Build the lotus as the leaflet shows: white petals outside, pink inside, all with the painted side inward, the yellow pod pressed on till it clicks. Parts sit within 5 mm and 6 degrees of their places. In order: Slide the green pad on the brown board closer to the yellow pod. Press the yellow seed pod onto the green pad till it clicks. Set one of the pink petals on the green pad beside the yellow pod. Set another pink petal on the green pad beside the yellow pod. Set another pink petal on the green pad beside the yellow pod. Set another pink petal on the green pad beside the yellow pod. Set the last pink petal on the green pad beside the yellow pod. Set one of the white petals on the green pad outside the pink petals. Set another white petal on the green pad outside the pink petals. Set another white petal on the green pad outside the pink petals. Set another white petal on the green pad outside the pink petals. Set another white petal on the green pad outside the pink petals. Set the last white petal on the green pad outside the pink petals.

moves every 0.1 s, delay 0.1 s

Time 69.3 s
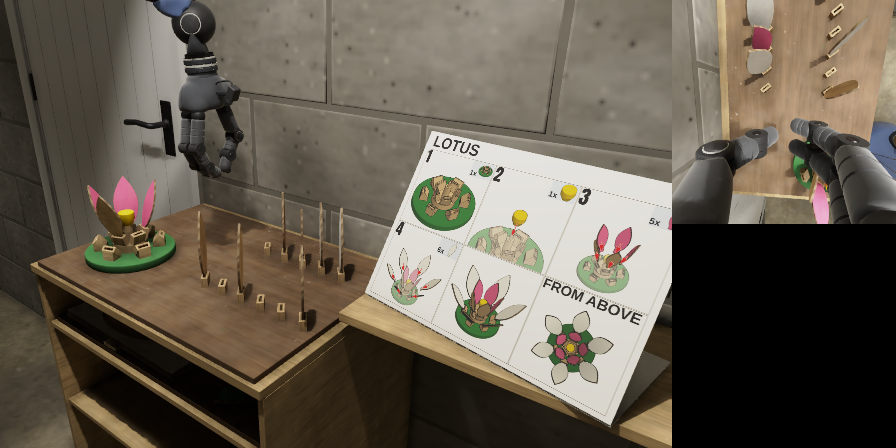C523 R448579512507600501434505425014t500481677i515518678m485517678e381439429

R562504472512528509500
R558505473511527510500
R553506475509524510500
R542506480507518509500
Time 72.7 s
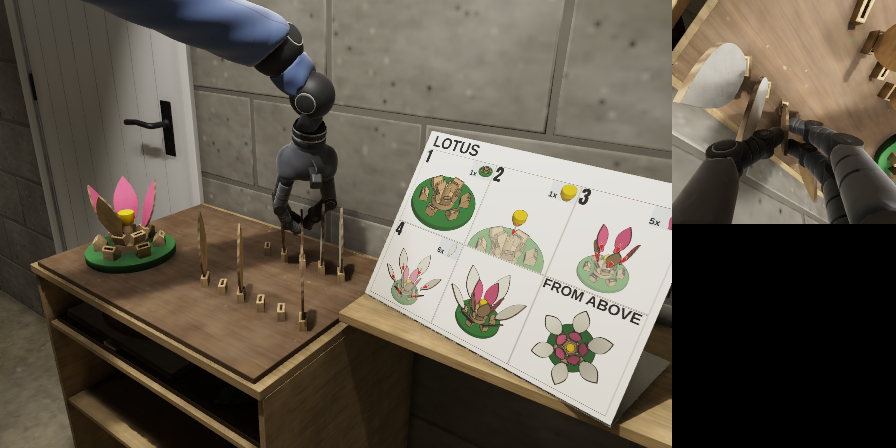C523 R487603500491596527402496480000t500490677i515513678m485510678e400479418

R498481499m500481491
R497471497500501499500
R495464496500503499500
R487462492500508499500
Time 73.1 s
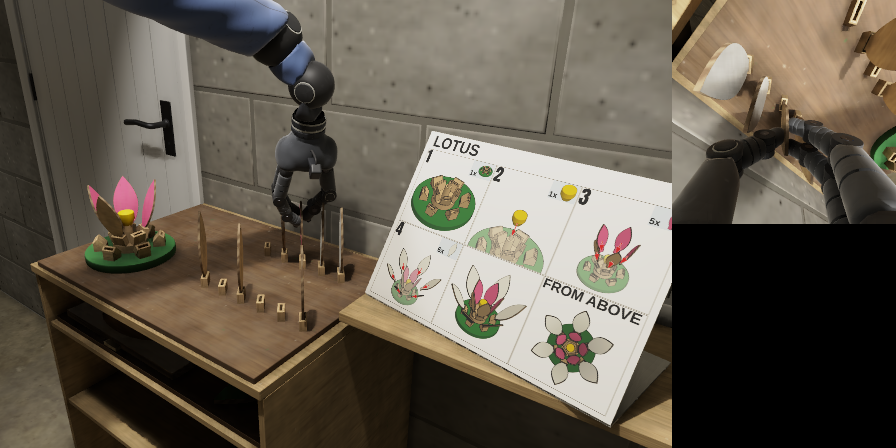C523 R487597500491596527402496481000t500491676i515512678m485510678e399475417

R478466488499515499500
R463471484500521499500
R450477484501525500500
R441483487503525503500
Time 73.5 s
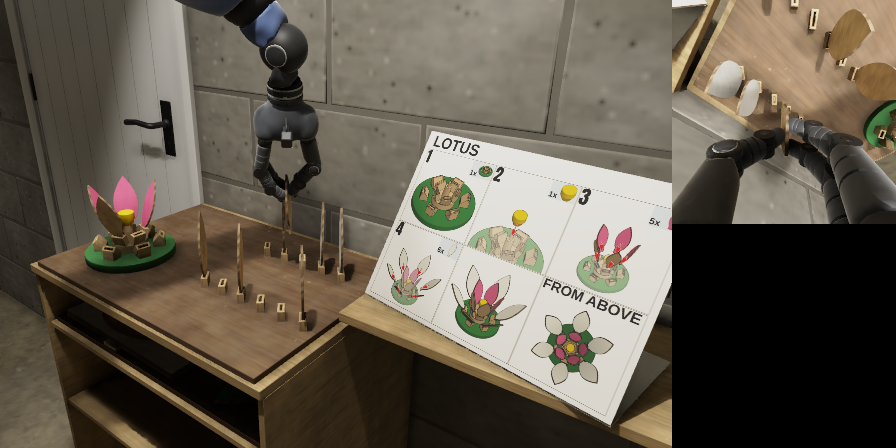C523 R478584496499596527400499501000t500491676i515512678m485510678e394465401

R437490492504523506500
R435496499505519508500
R434499503505516510500
R435501508505512512500
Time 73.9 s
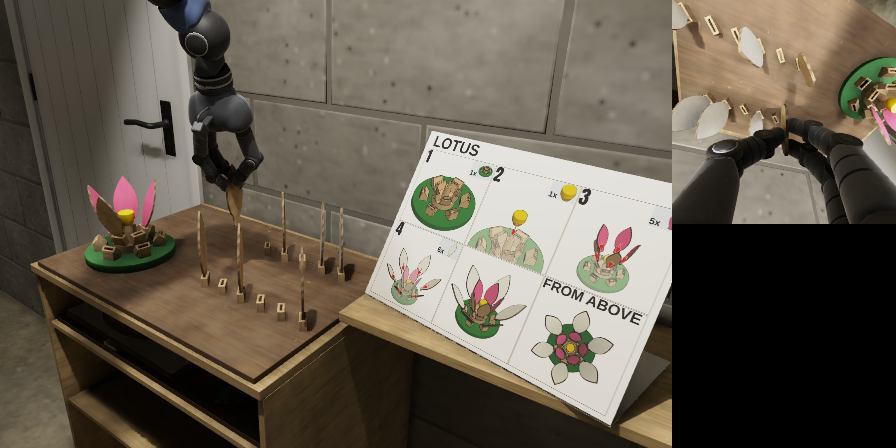C523 R453578492504595532406493534000t500491676i515512678m485510678e388465376

R436503511505510512500
R438506514505507513500
R441509516505505513500
R450513517505502511500
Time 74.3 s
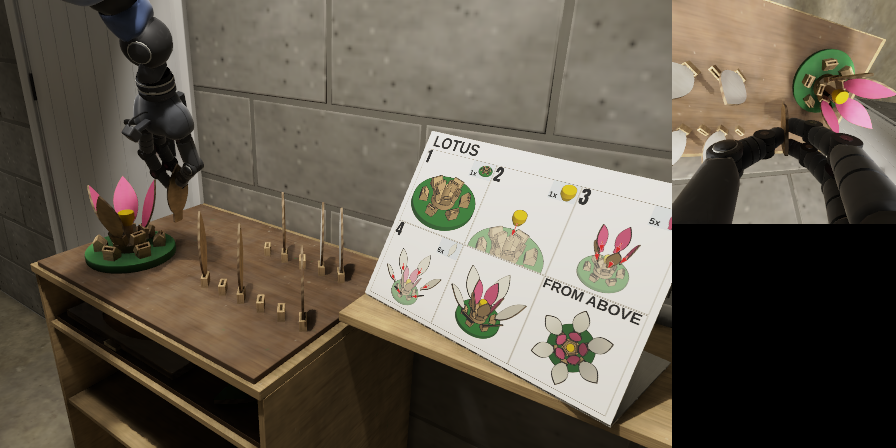C523 R426580496496592539415476547000t500491676i515512678m485510678e386472364

R462516515504500509500
R476517511
R488514507
R494509503500500501500
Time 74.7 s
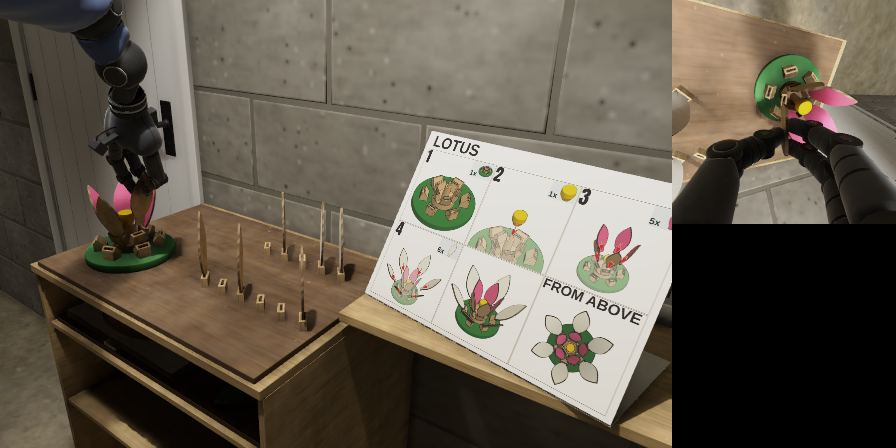C523 R410586502486589544420464548000t500491676i515512678m485510678e388480362

R497502501
hold
hold
hold
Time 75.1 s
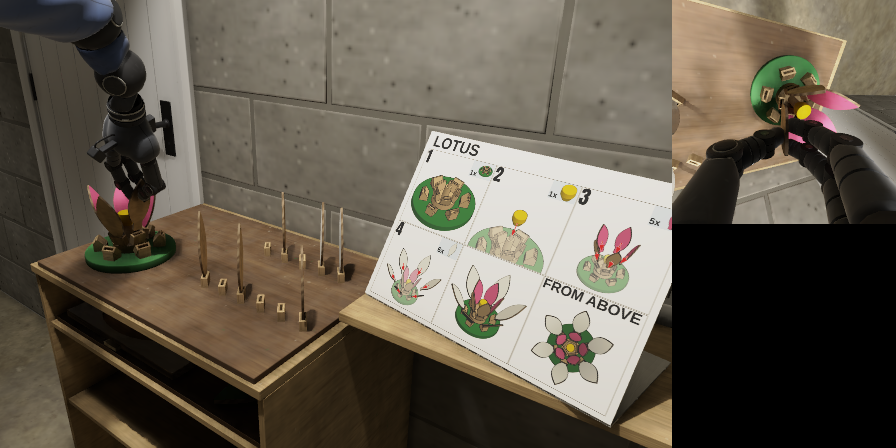C523 R409588503485589544420463548000t500491676i515512678m485510678e388481362

R500500501501499500500
R501502502501498500500
R500503501
R498503501
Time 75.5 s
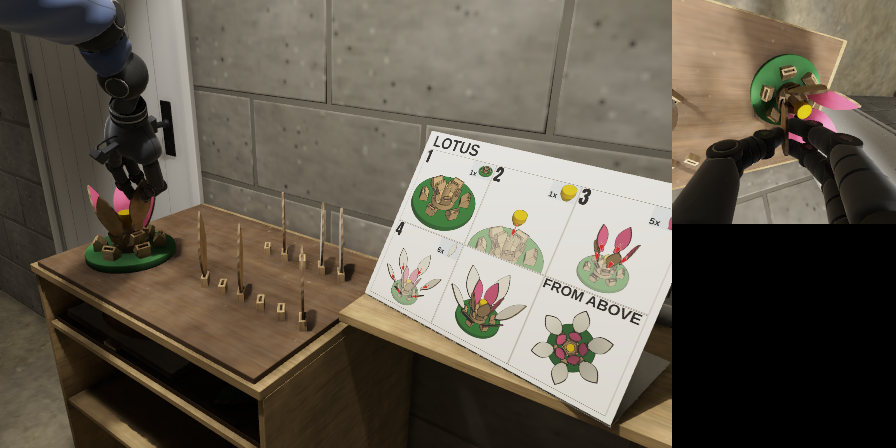C523 R409589503485588544419463546000t500491676i515512678m485510678e388482363

R498503501500500499500
R498503501
R497504501
R497504501
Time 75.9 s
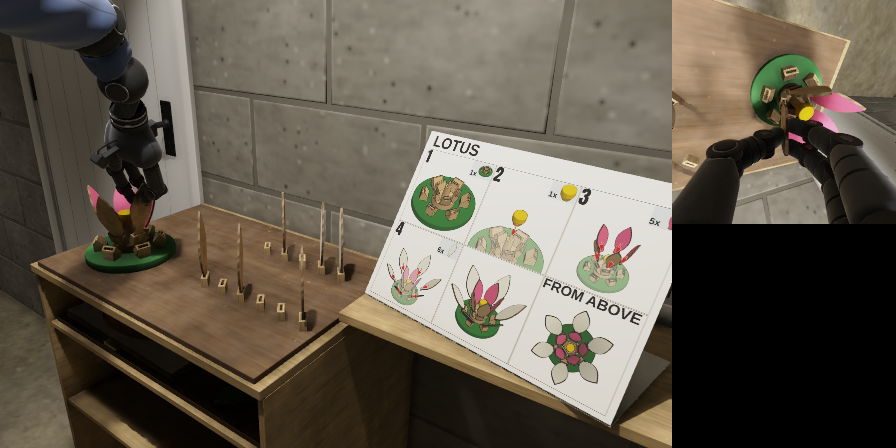C523 R409591503485588544419463546000t500491676i515512678m485510678e389482363

R498503501
R498503502
R497503502
R497504501t500524487m500480490
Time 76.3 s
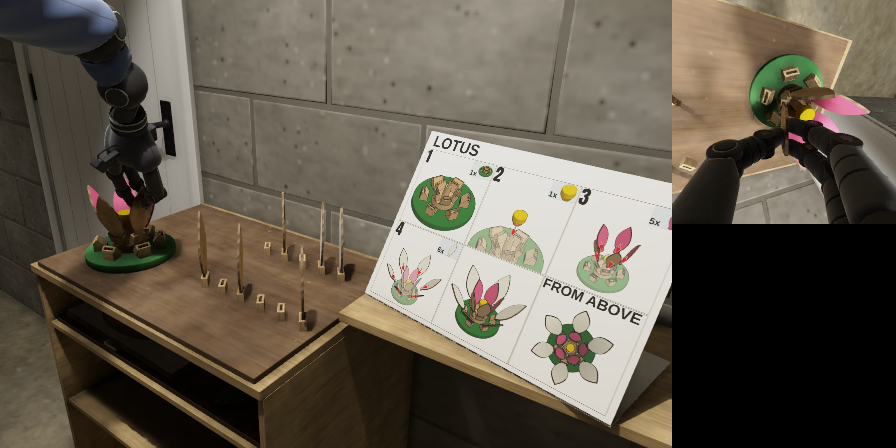C523 R408593504485588544419463546000t500491676i515512678m485510678e389483364

R497504501
R498503501
R498501501
hold
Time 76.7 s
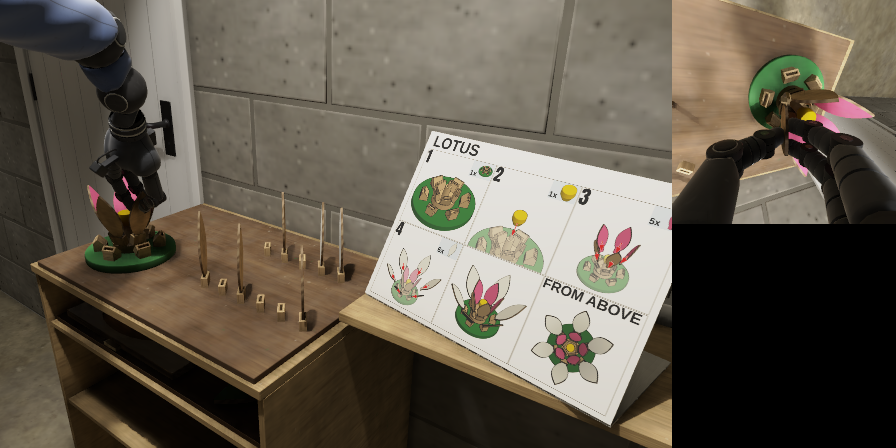C523 R408595504485588544419463546000t500491676i515512678m485510678e390484364

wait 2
Rt500513494i500489496m500490495
R500498500t500501500i500499500m500499500
Rt500498500i500501500m500501500
Rt500497500i500503500m500502500
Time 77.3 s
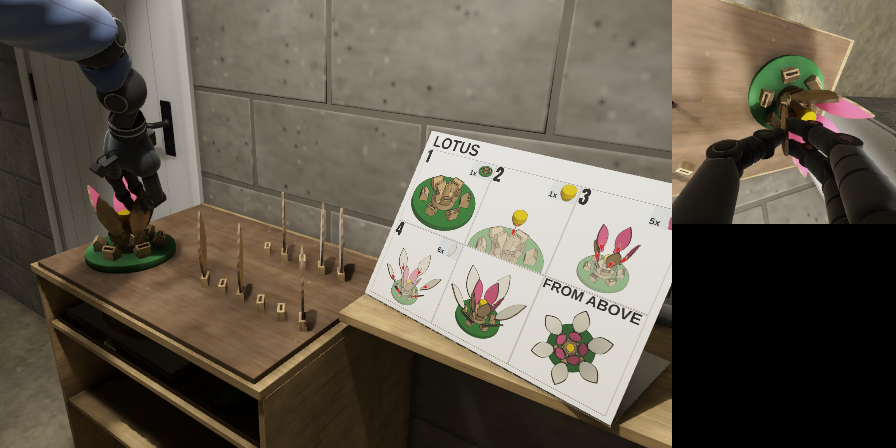C523 R408595504485588544419463546000t500490677i515512679m485511678e390484364

Rt500497499i500504499m500503499
Rt500493499i500506499m500506499
Rt500494500i500504500m500505500
R499497499i500501500
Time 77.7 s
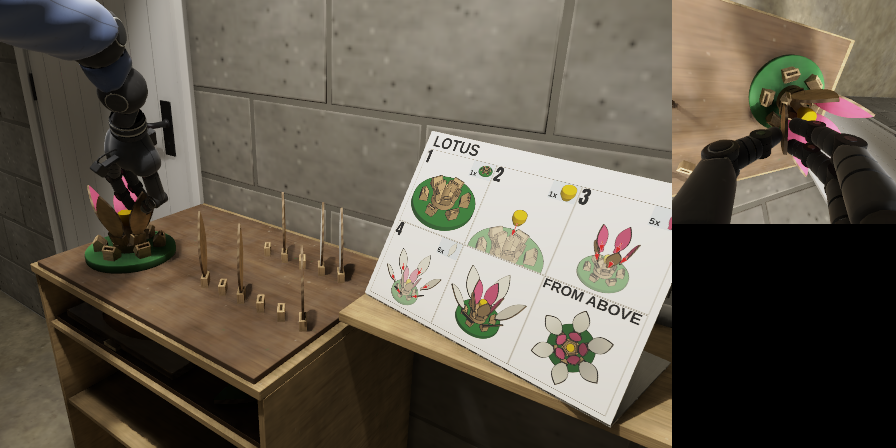C523 R408595504485588544419463546007t500485676i515516678m485514677e390484364

R500490495
R501482491
R503476488e494496490
R507474486502499502500e493497488
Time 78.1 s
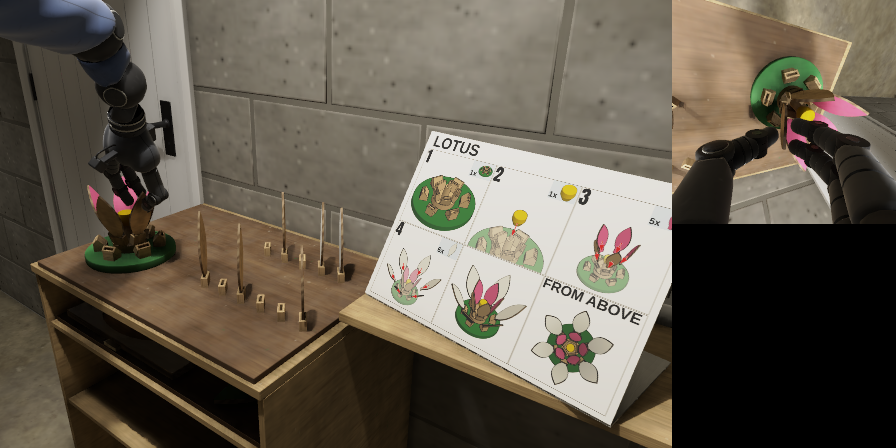C523 R408591502485588544419463546014t500481677i515518678m485517678e388482362

R515473485504497506500e494500488
R526474484507493510500
R539475480513489513500
R547478474517487512500
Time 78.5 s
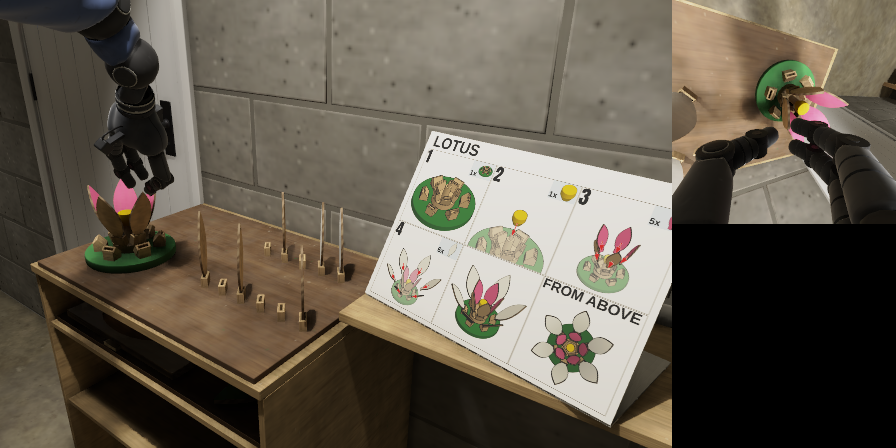C523 R414580496477584548420455540014t500481677i515518678m485517678e385481356

R548486470520486505500
R543496470520486496500
R535508470519488486500
R526517471517490478500
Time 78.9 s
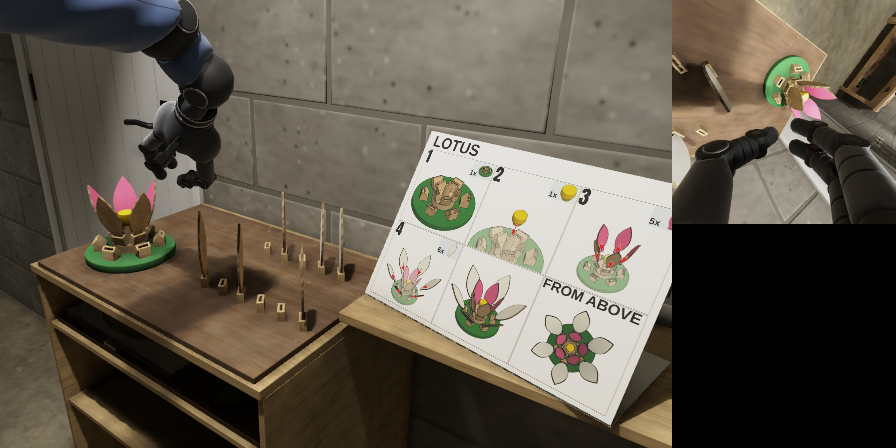C523 R436575483460566563417444506014t500481677i515518678m485517678e383486350

R516526474514493471500
R509529479510496469500
R503527486506498473500
R499521492504499480500
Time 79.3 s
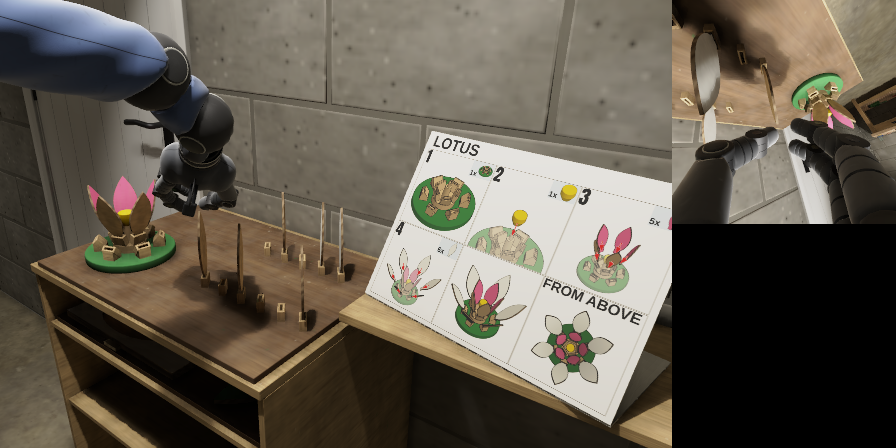C523 R443584474476565572404476489014t500481677i515518678m485517678e377489340

R498513499502500489500
R498507503500501495500
R498504505
R497502504
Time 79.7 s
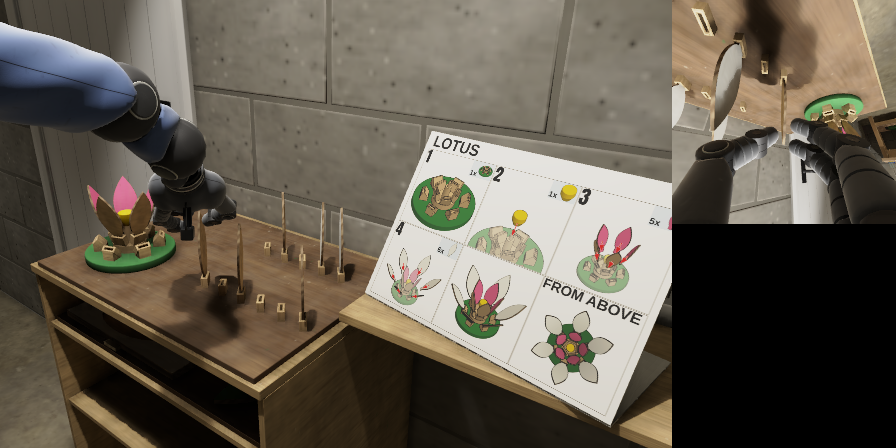C523 R443591472487566574401495488014t500481677i515518678m485517678e374491335

hold
hold
R499502506
R498506511
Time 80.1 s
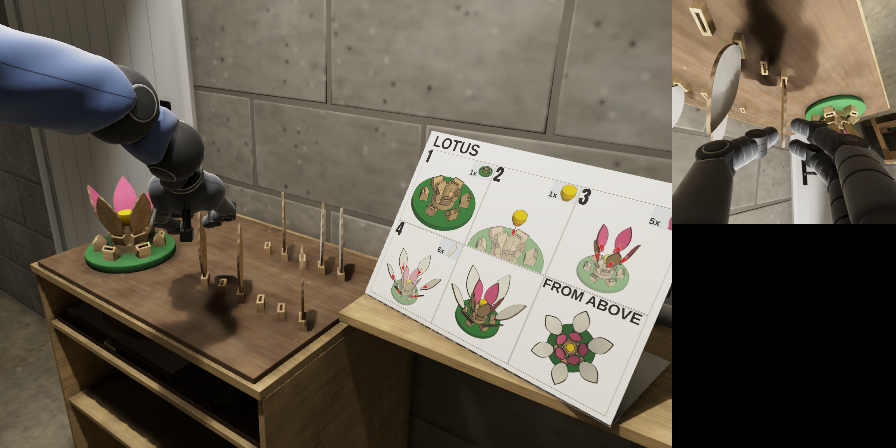C523 R443592473488567574401495488014t500481677i515518678m485517678e375492336

R498510513e510515509
R497510513t500504500i500496500m500497500e509516507
R497508512t500505500i500495500m500496500e509511509
R497505509t500505500i500495500
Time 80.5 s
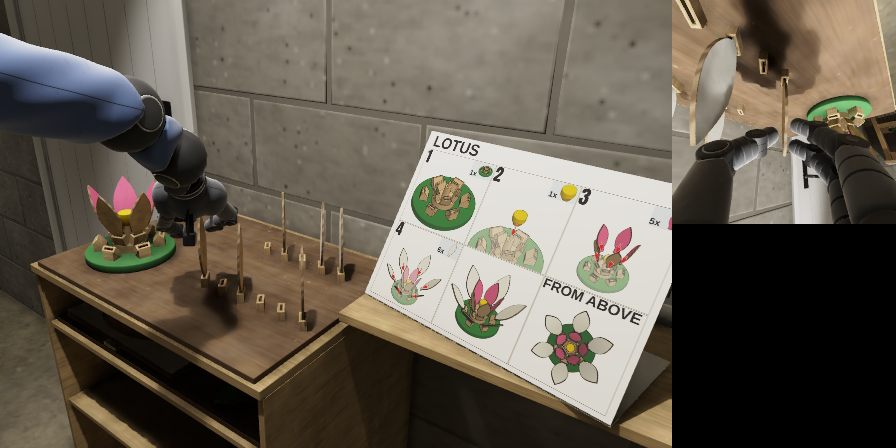C523 R443596477488566574401495488013t500482677i515517678m485517678e377495337

R498503505t500505500i500495500m500496500
Rt500505500i500495500m500496500
Rt500505500i500495500m500496500
Rt500501499i500499499m500501500
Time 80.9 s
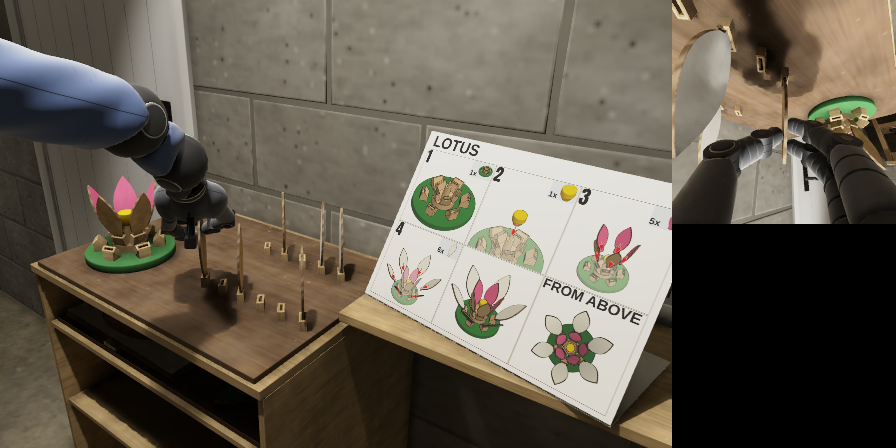C523 R442598479488567574401495488001t500488677i515511679m485512678e378496339

Rt500510495i500492496m500494497
Rt500519490i500485493m500486494
Rt500525486i500479490m500481491
hold
R499494501
R499487501
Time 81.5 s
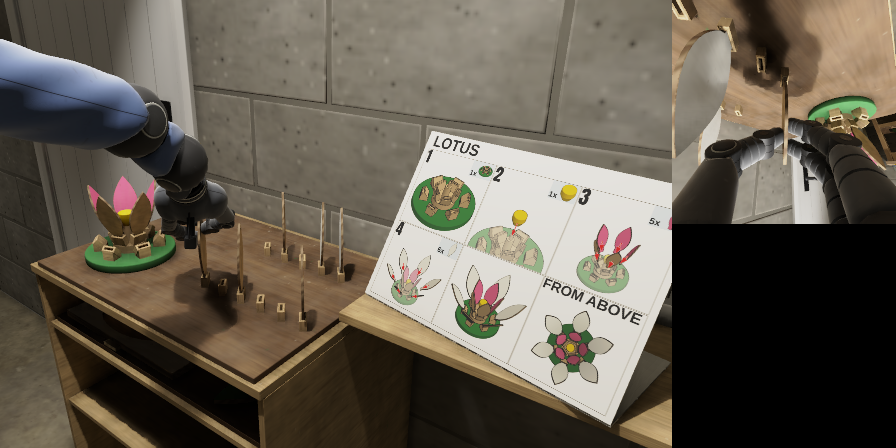C523 R442598480488567574401495488000t500490676i515510678m485511677e378496339

R498482501
R498480501
R499481503501501502500
R499482509503502504500
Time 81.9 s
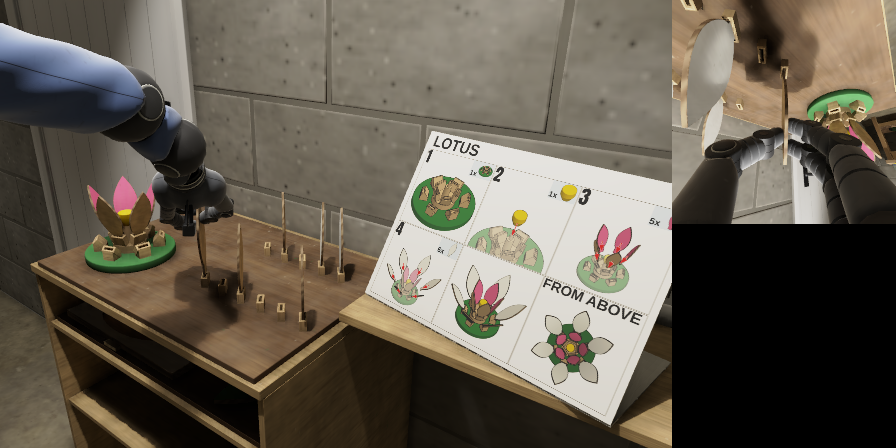C523 R442592480488567574401495489000t500490676i515510678m485511677e377493338

R499484521504502510500
R498485536505501518500
R497490548503499524500
R496497555499496527500
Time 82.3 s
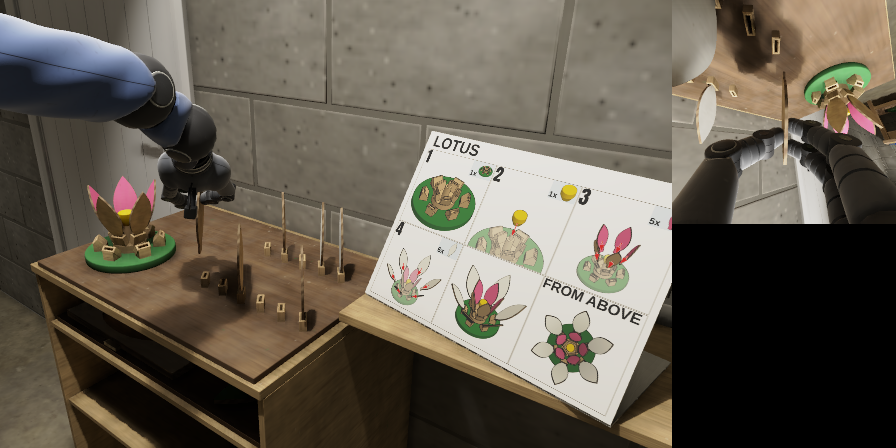C523 R442584490478559578403476490000t500490676i515510678m485511677e384501346

R494503555496493527500
R492507550495490523500
R490510543494489520500
R488513535495490516500
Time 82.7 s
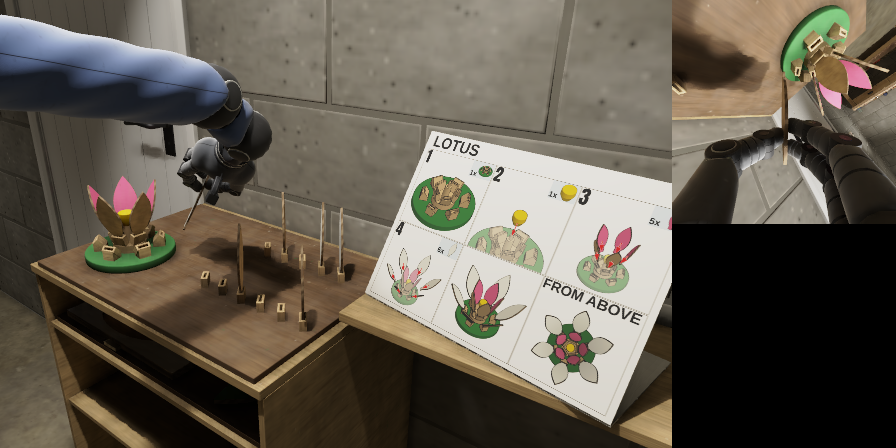C523 R439586509453551572418446484000t500490676i515510678m485511677e395507367

R487515526496491512500
R488513513497494508500
R489511504
R493506498
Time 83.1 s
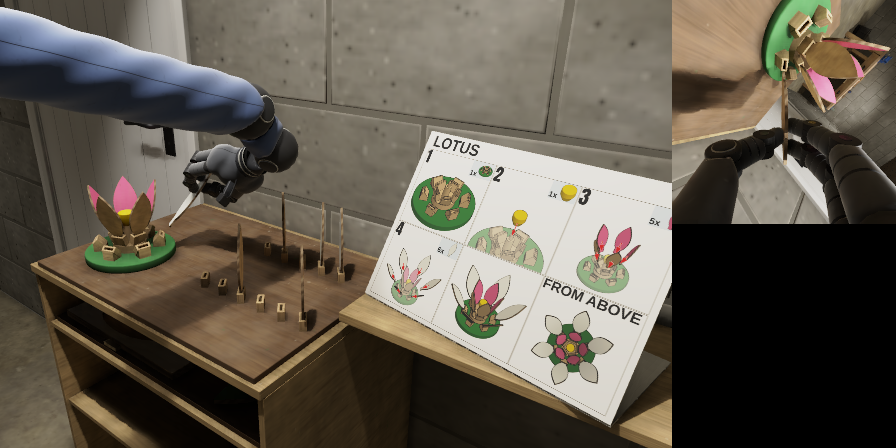C523 R434593520434544561433429478000t500490676i515510678m485511677e402510389

hold
hold
hold
R499499501
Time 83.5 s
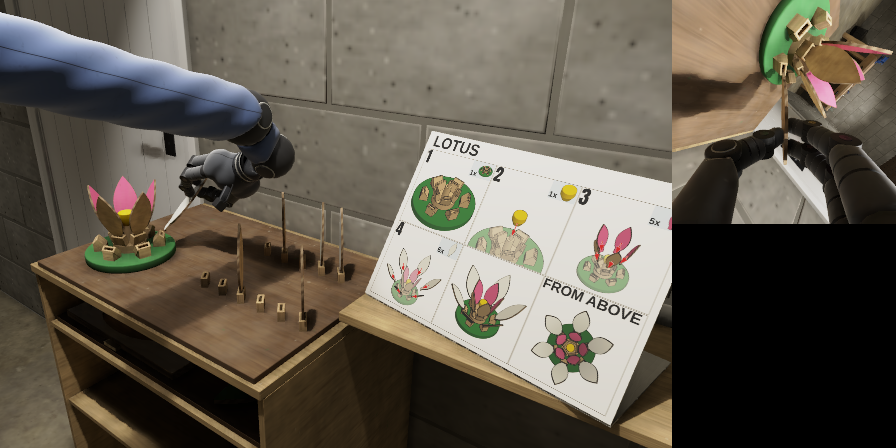C523 R433594520434544561432430478000t500490676i515510678m485511677e402511389

hold
R499500499499500500500
R499501498498500501500
R498502499498500501500
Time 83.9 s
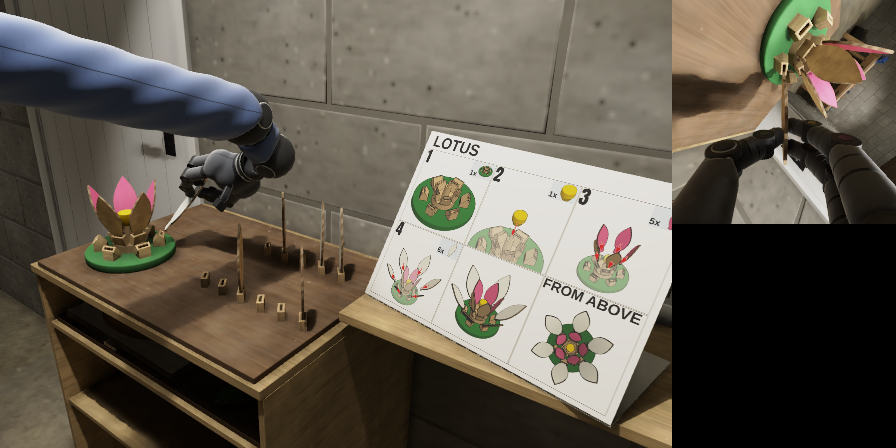C523 R433594520434544561432429479000t500490676i515510678m485511677e402510389

R496502500
R495502499
R495502499
R496503499
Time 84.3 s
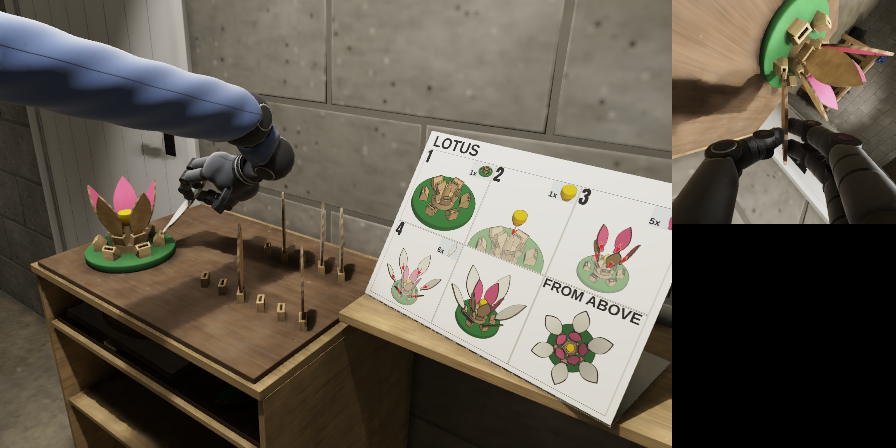C523 R432596520434545560433428480000t500490676i515510678m485511677e403510389

R496503499t500523488
R496502499
R495502499
R495502499
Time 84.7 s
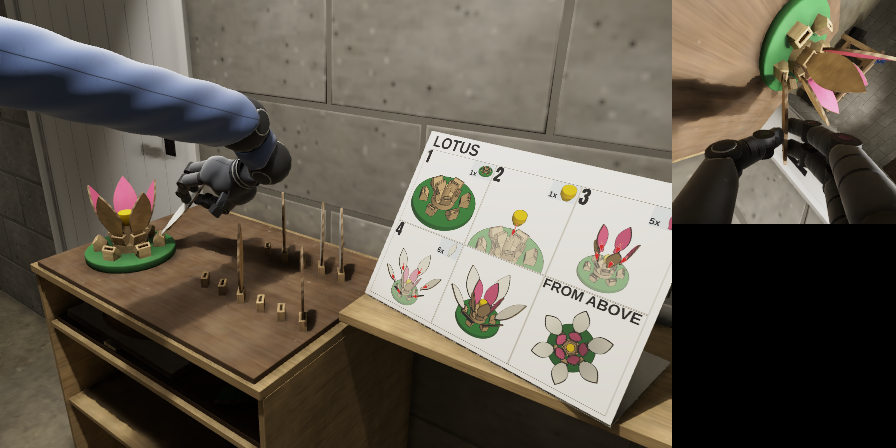C523 R431597519434545560433428480000t500490676i515510678m485511677e402511388

R495502499
R495502499
R496502499
R497501500
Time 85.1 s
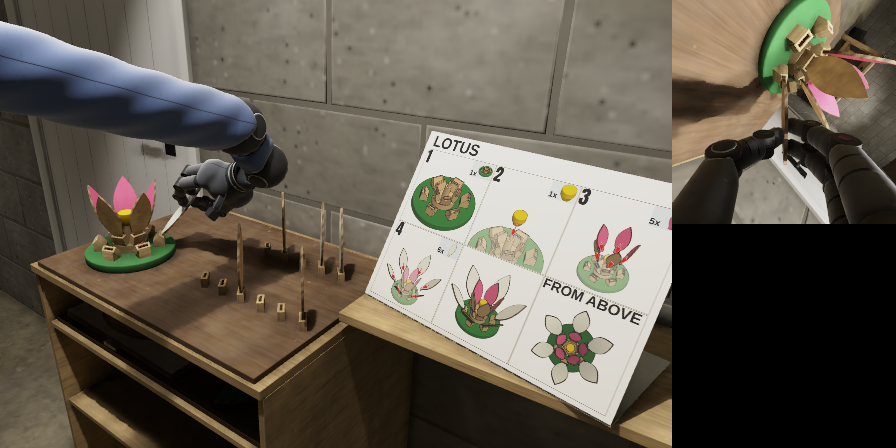C523 R429599519434545560433428480000t500490676i515510678m485511677e402512387

R498500500
hold
hold
R500499500t500518491i500483492m500485494
R501499500t500507497i500493497m500494498
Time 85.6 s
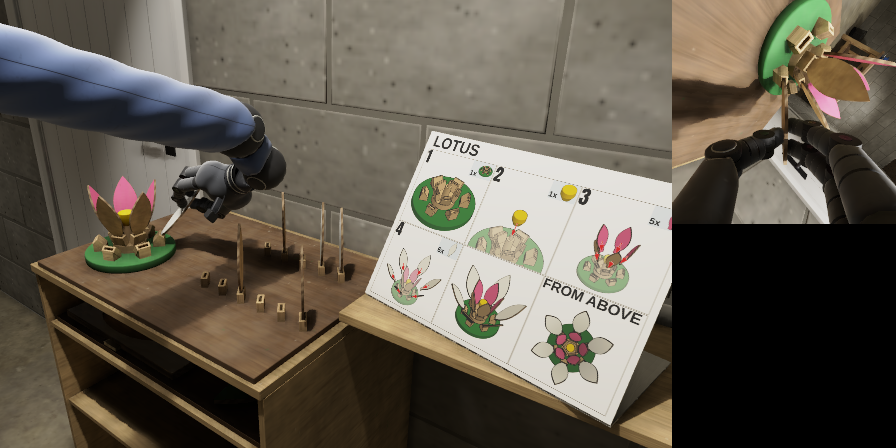C523 R429599519434545560433428480000t500490676i515510678m485511677e402512387

Rt500499500i500501500m500501500
Rt500498500i500502500m500502500
Rt500497500i500503500m500503500
Rt500497500i500504500m500504500
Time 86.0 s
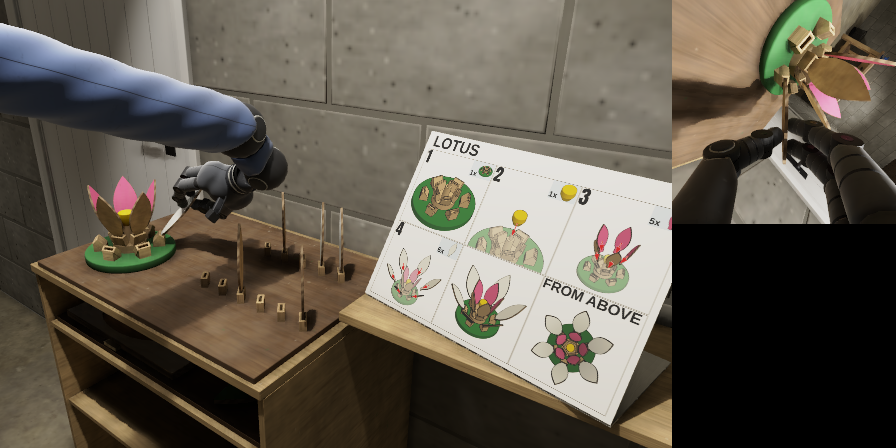C523 R429600519434545560433428480003t500488676i515513678m485513677e402512387

Rt500494500i500505500m500505500
R500498498m500503500
R505495493i500502500
R511490488500501500500
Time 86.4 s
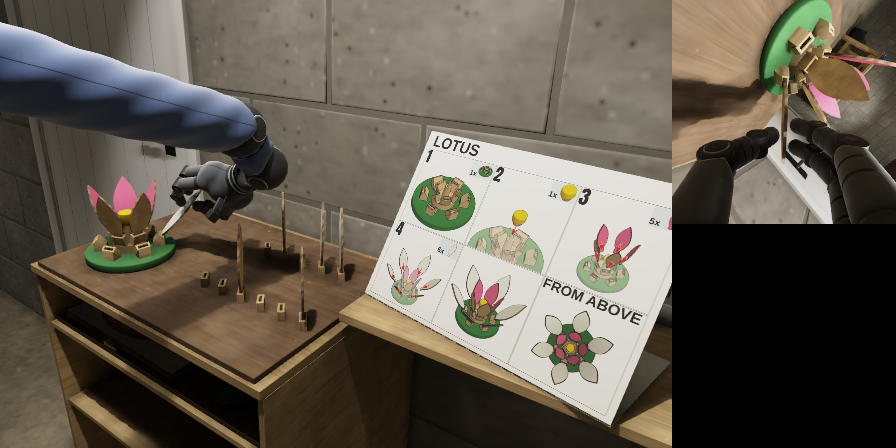C523 R430599518434545560433428480013t500482676i515517678m485517677e402512387

R517486483m500500501
R520482479499501497500
R521480476495502490500e498474497
R519479474491504484500e494465490
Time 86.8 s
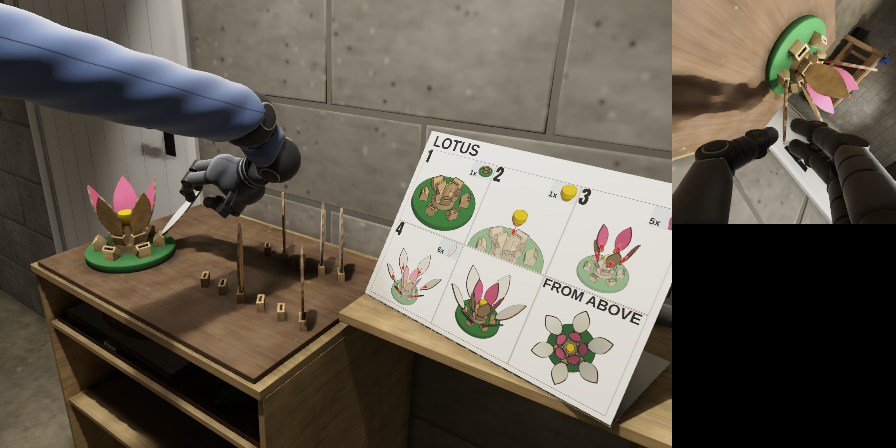C523 R439593509438551560428432484013t500481676i515517678m485517678e401504384

R517478471487505478500e490459486
R517479468484505473500e487454486
R516480466481503471500e487458490
R517482464479500471500e490466497
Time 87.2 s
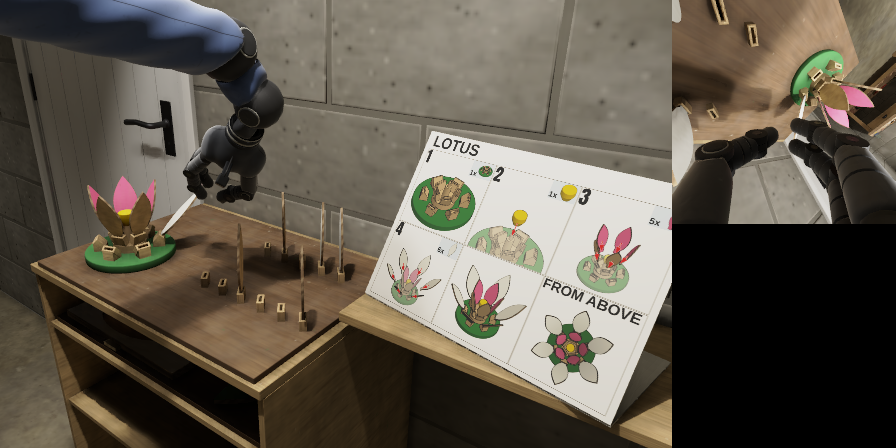C523 R446586498462576552410456499013t500481676i515517678m485517678e396490376

R517486463478497476500e496477508
R518489462477496480500e499478517
R518494463478494486500e501472530
R517497464479492491500e501467540
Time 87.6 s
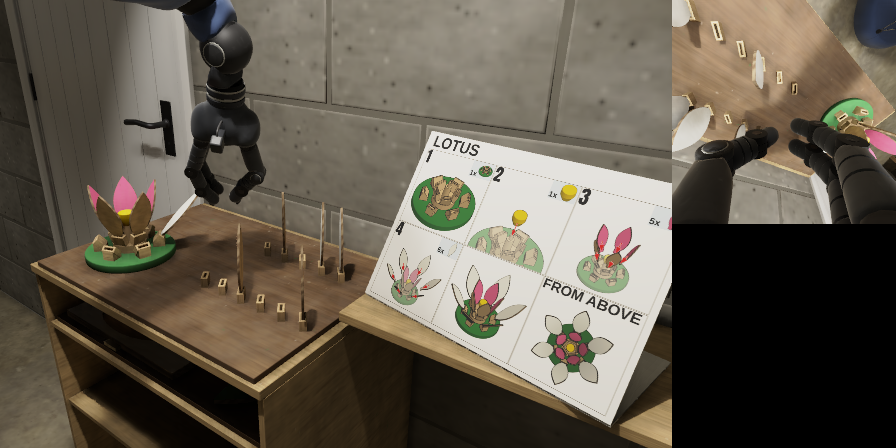C523 R455582481489596525401488504013t500481676i515517678m485517678e392478374

R515502469482492496500e503474544
R511507475486493499500e504481544
R507512484490496501500e503485539
R502513492495498500500e504494527
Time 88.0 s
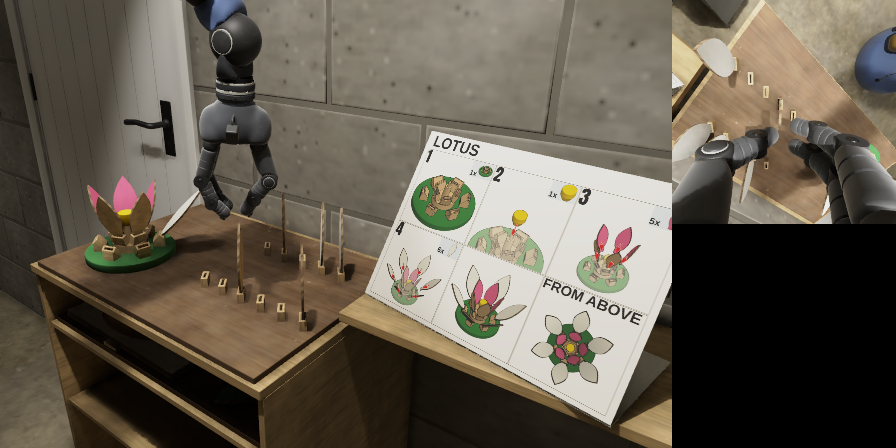C523 R461584467493600502400493495013t500481676i515517678m485517678e391466387

R499509498
R498503499
R499499499500500500500
R499499500
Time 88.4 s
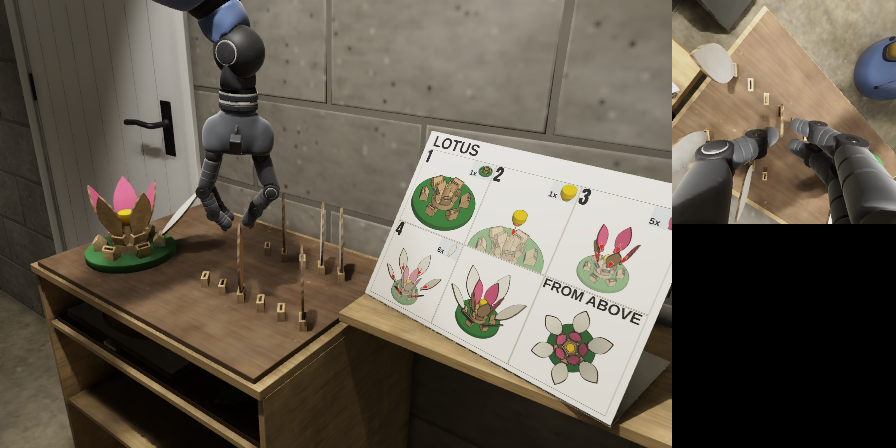C523 R462587466493600500400493494013t500481676i515517678m485517678e391463392

hold
R500503501500500501500
R502509501500500502500
R502515501500500502500
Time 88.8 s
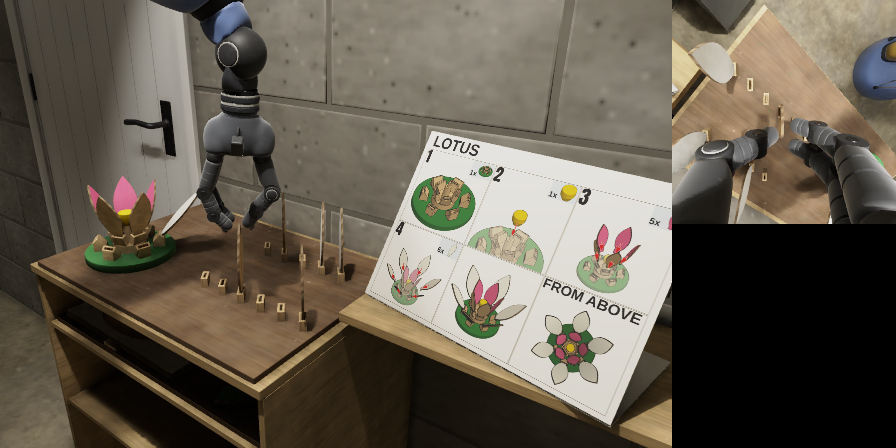C523 R462589466491600500401491494013t500481676i515517678m485517678e393465394

R499517501t500501500i500498500m500497500
R497515500t500504500i500495500m500494500
R497512499500500500500i500495500
R498507500t500504501i500494500m500494500
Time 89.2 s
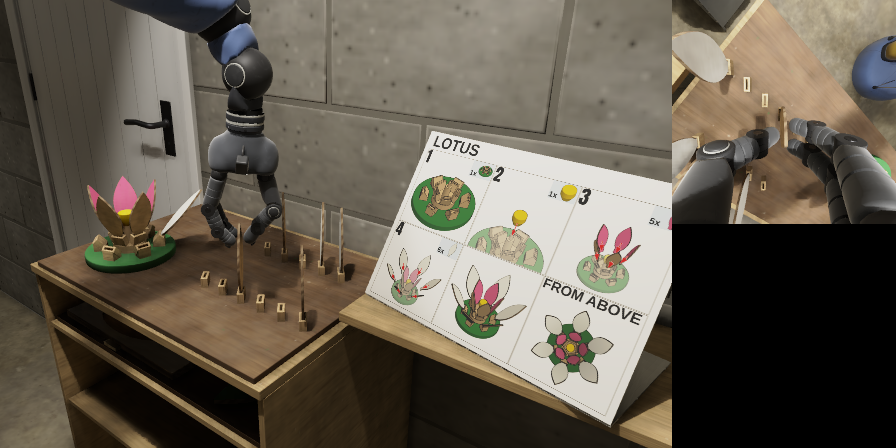C523 R462596467490599499401490494008t500483676i515515678m485514679e394467395

Rt500504501i500494500m500494500
Rt500505500i500494500
Rt500502499i500498499m500497499
Rt500511495i500491496m500490495
R499499500t500520489i500484492m500483491
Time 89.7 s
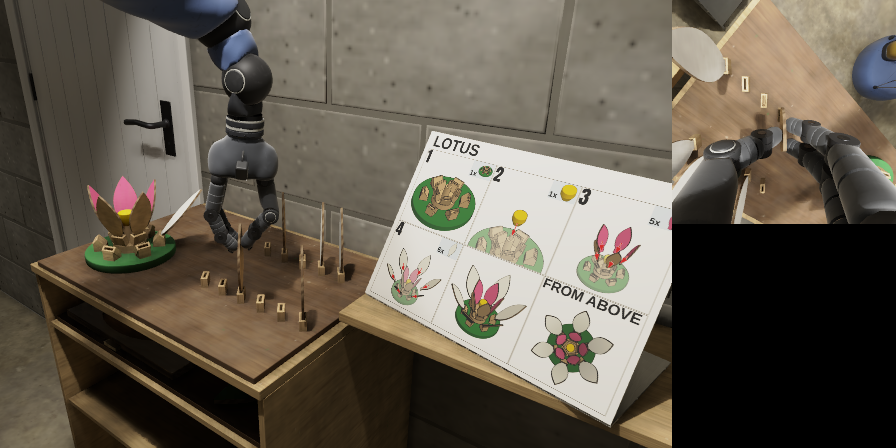C523 R462597467490599500401490494001t500487677i515510679m485510679e394468395

Rt500526486i500480490m500479489
R499492500
R499484500m500479490
R497479499500501500500
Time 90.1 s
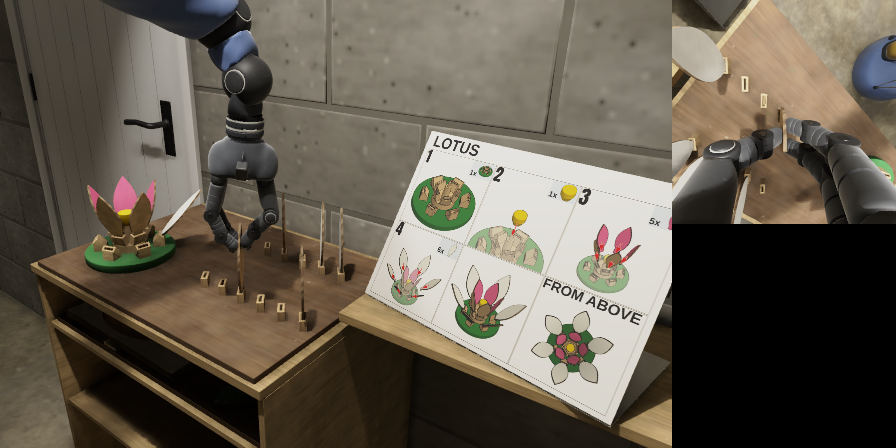C523 R462597467490599499401489494000t500489676i515509678m485509678e394468395

R494479500501503500500
R485483501503508501500
R475486501507515502500
R464487503510522506500e492510455
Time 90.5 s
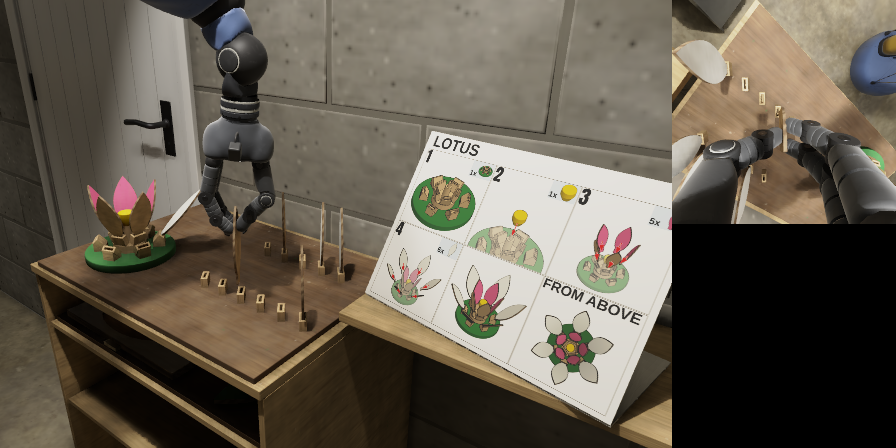C523 R459589467489599502401489499000t500489676i515509678m485509678e392465391

R456489505513527511500e487506453
R453493510514528516500e487505458
R455497513514527521500e490511464
R460502518513525525500e497519475
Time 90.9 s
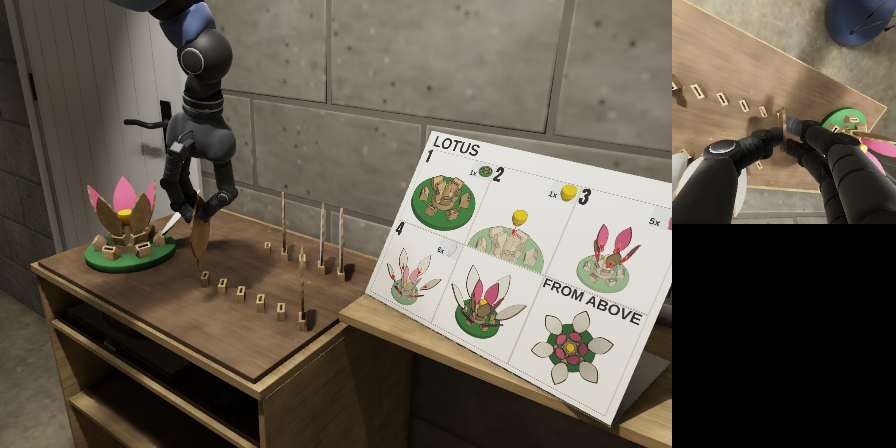C523 R443585470481595523409474532000t500489676i515509678m485509678e386466370

R464508521512522528500e503529482
R470513523510517528500e510541488
R476516523508512525500e515553494
R482516520506507518500
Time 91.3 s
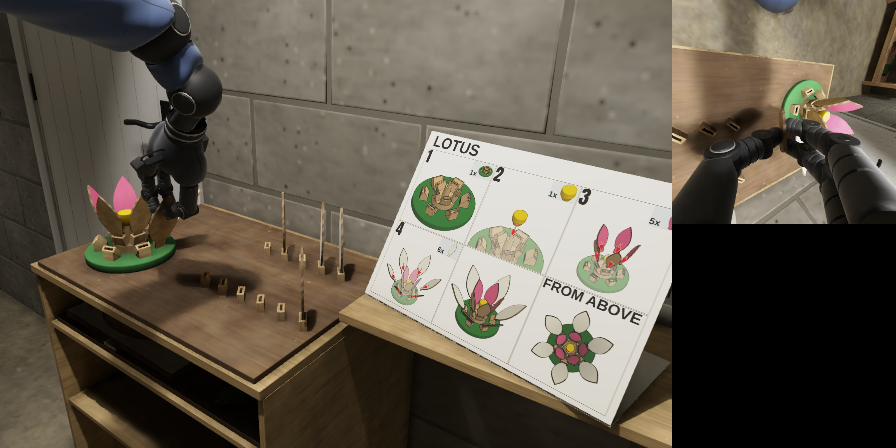C523 R427587478460579546438440550000t500489676i515509678m485508678e385475360

R487514514503503509500
R492508508501501503500
hold
hold
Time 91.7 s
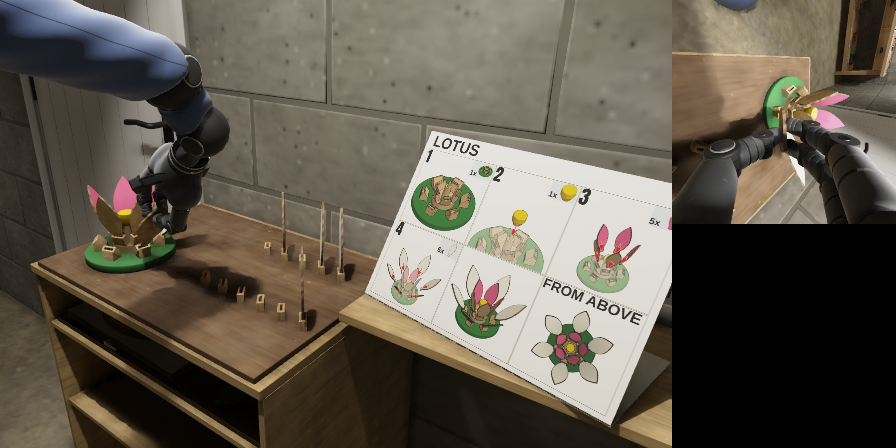C523 R422593485451569553453428550000t500489676i515509678m485508678e388489358

hold
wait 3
R499499501
hold
hold
